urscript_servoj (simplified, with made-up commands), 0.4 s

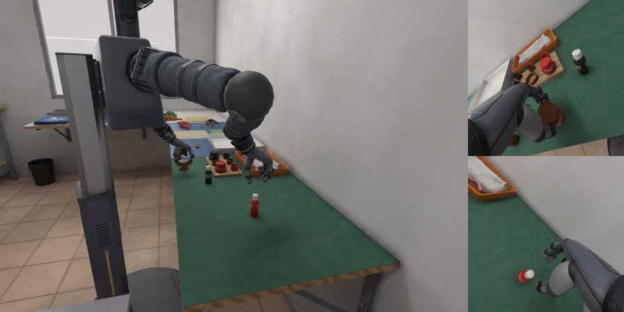R joints 69 77 -108 136 17 -62 90, 390 -288 156, 0 0 -100, 99 -11 0, 44, tips 15 18 124, 23 76 125, 6 77 126, -10 40 66, -21 39 60. L joints 44 64 -110 136 -13 -68 97, 294 204 71, 0 -1 -100, -99 12 0, 45, tips 15 -15 124, 24 -75 125, 6 -75 125, -10 -41 57, -22 -42 51. Torso joints 815. Base. Camera -120 -930 522, 51 80 -33, 85 -53 3
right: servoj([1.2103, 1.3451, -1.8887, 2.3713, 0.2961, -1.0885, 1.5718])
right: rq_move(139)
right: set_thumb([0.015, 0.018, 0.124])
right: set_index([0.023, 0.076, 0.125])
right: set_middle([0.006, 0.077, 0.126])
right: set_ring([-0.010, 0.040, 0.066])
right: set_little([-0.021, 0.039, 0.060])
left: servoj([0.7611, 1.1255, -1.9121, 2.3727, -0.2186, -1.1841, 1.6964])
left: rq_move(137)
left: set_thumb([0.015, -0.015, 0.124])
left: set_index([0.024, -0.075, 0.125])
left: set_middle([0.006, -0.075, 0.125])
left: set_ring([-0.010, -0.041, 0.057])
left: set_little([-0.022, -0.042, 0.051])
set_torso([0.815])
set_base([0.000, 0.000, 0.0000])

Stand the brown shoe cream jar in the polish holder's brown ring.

right: rq_move(138)
right: set_thumb([0.015, 0.017, 0.125])
right: set_index([0.023, 0.077, 0.125])
right: set_middle([0.006, 0.077, 0.125])
left: servoj([0.8634, 1.1693, -1.8455, 2.3328, -0.0490, -1.0782, 1.6071])
left: rq_move(176)
left: set_thumb([0.016, -0.038, 0.120])
left: set_index([0.023, -0.064, 0.123])
left: set_middle([0.006, -0.063, 0.122])
left: set_ring([-0.011, -0.042, 0.056])
